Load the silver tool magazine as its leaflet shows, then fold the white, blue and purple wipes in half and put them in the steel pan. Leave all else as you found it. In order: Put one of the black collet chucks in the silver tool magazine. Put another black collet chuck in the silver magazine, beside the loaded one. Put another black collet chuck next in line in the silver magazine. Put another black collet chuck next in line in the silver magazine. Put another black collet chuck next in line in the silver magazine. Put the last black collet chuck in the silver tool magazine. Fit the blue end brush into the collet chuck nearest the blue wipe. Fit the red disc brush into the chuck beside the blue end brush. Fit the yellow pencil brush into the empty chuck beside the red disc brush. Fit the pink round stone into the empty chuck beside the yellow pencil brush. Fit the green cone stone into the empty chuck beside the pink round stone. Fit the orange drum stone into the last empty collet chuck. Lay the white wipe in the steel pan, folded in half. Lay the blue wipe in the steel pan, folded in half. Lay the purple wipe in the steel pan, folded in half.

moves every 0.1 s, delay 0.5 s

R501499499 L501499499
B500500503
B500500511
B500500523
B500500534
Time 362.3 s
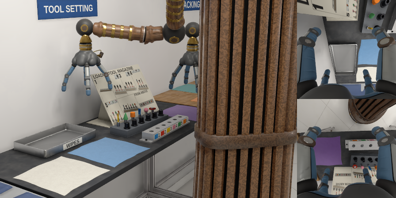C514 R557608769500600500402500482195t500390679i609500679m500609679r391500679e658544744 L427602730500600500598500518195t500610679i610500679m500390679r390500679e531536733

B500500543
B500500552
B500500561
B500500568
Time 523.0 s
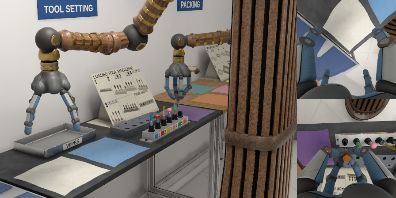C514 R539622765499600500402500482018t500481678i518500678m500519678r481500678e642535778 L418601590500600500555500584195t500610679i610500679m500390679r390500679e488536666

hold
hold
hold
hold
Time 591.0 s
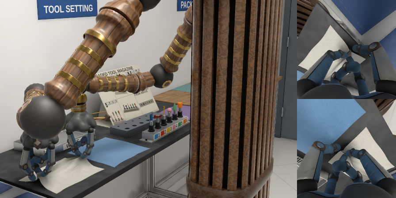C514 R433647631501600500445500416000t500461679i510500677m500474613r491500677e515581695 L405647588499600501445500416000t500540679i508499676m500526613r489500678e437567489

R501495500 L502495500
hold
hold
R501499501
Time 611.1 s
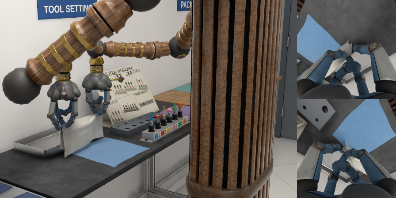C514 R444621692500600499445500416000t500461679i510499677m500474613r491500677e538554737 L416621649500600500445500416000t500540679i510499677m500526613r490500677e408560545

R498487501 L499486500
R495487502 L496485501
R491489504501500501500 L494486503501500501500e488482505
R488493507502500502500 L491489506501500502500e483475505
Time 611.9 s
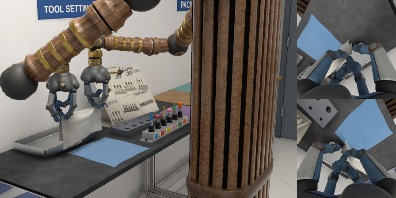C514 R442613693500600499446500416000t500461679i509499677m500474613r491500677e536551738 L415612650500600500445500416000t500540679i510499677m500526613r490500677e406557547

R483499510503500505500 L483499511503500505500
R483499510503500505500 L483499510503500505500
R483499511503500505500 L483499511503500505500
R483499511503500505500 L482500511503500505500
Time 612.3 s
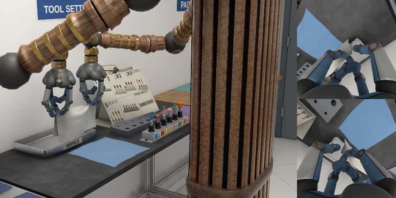C514 R435611697495600503446500416000t500461679i509499677m500474613r491500677e533549739 L408609654495600503445500416000t500540679i510499677m500526613r490500677e400549549

R482499511503500505500 L481499511504500505500
R482499511503500505500e492495500 L481499511504500505500
R482499511504500505500e492495500 L482499511503500505500
R482499510504500506500e493497499 L482499511503500505500e502503507
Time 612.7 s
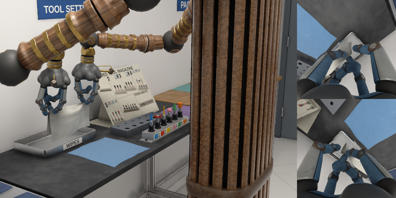C514 R428611702489599507446500416000t500461679i509499677m500474613r491500677e531548739 L401609659489599507445500416000t500540679i510499677m500526613r490500677e400547550

R483500510503500505500 L482499511504500505500
R484499511502500505500 L483499510504500505500
R483499510502500504500 L483499510503500504500
R483499510502501503500 L483499510
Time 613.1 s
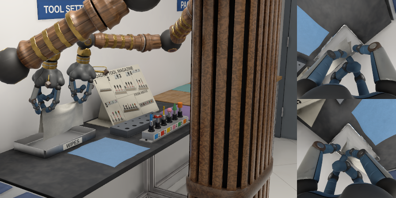C514 R418611708482598512446500416000t500461679i509499677m500474613r491501677e527546739 L391609665482598512445500416000t500540679i510499677m500526613r490500677e399546553

R483499510 L483500510
R485500510 L484500510
R486502508 L485500509
R489505507 L488504507500500501500
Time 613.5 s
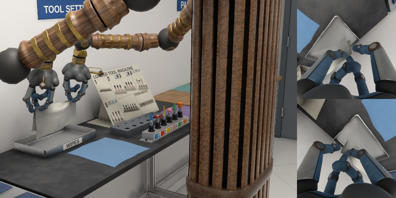C514 R410611714476596515446500416000t500461679i509499677m500474613r491501677e525545738 L383609670476596516445500416000t500540679i510499677m500526613r490500677e399546555

R492509505 L491509505
R496511502 L496512503
R499512500 L499512500
R501512499e497502497 L501511499
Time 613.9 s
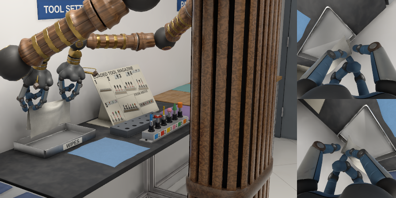C514 R402612719475595517445500416000t500461679i509499677m500474613r491501677e520544737 L375610676475595517445500416000t500540679i510499677m500526613r490500677e399544560

R502510499 L501511499
R501508499 L501509499
R501507499 L501507499
R501505499 L501505499
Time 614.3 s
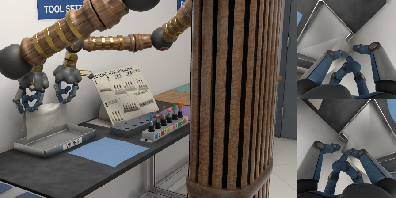C514 R399616721474595517445500416000t500461679i509499677m500474613r491501677e519545735 L371614678475595516445500416000t500540679i510499677m500526613r490500677e400546562

R501503500 L501503499
R501501499 L501501499
hold
R501499499
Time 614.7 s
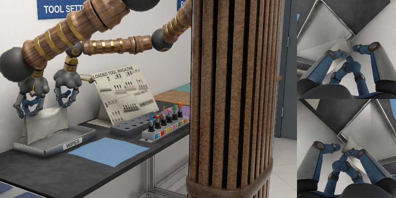C514 R399621721474595517445500416000t500461679i509499677m500474613r491501677e519546735 L371619678474595517445500416000t500540679i510499677m500526613r490500677e401547562

hold
hold
hold
hold
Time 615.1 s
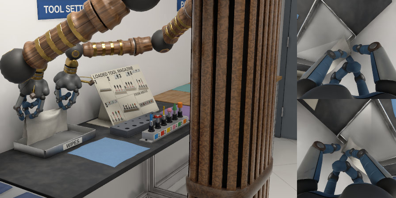C514 R399622721474595517445500416000t500461679i509499677m500474613r491501677e519547734 L371620678474595517445500416000t500540679i510499677m500526613r490500677e402548562

hold
hold
hold
hold
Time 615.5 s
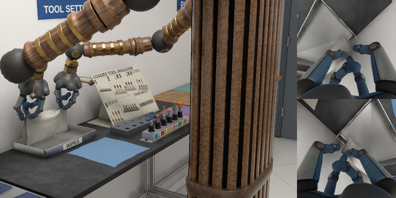C514 R399622721474595517445500416000t500461679i509499677m500474613r491501677e519547734 L371620678474595517445500416000t500540679i510499677m500526613r490500677e402548562

hold
hold
hold
hold
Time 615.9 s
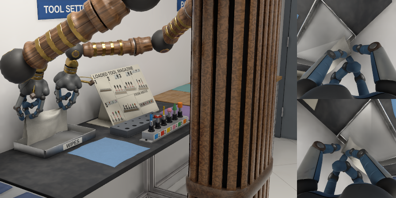C514 R399622721474595517445500416000t500461679i509499677m500474613r491501677e519547734 L371620678474595517445500416000t500540679i510499677m500526613r490500677e402548562

hold
hold
hold
hold
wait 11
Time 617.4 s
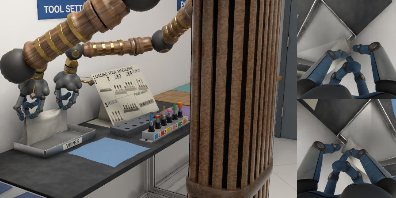C514 R399622721474595517445500416000t500461679i509499677m500474613r491501677e519547734 L371620678474595517445500416000t500540679i510499677m500526613r490500677e402548562

hold
hold
hold
hold
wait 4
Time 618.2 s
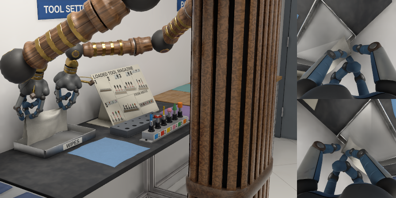C514 R399622721474595517445500416000t500461679i509499677m500474613r491501677e519547734 L371620678474595517445500416000t500540679i510499677m500526613r490500677e402548562

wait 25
Ri492501495
hold
hold
hold
hold
hold
hold
hold
hold
hold
hold
hold
hold
hold
hold
hold
hold
hold
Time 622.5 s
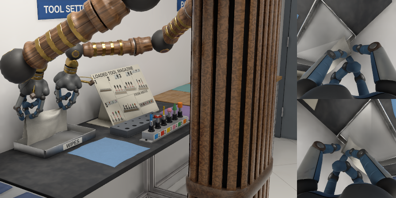C514 R399622721474595517445500416000t500461679i509499677m500474613r491501677e519547734 L371620678474595517445500416000t500540679i510499677m500526613r490500677e402548562

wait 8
R501500499 L501501499e499497503
R501501499 L501503499
R501502499 L501504499
R501503499 L502505499
R501503499 L502505498
R502503498 L502505498
R502503498 L503505497
R502504498 L505505497
R503504498 L506505497
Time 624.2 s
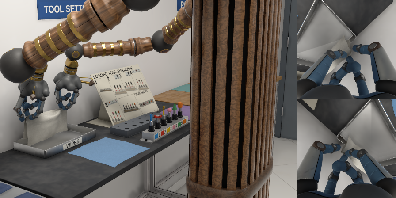C514 R399623721474595517445500416000t500461679i509499677m500474613r491501677e519547734 L371622678474595517445500416000t500540679i510499677m500526613r490500677e401548562

R504503498 L506505496
R503503498 L505505496
R503503498 L505505496
R504503497 L505505496
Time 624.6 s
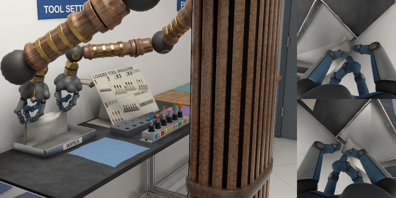C514 R399625720474595517445500416000t500461679i509499677m500474613r491501677e519548734 L372624677474595517445500416000t500540679i510499677m500526613r490500677e402549562

R504503497 L505505496
R503503498 L504505497
R503502498 L503505498
R503502498 L502505498
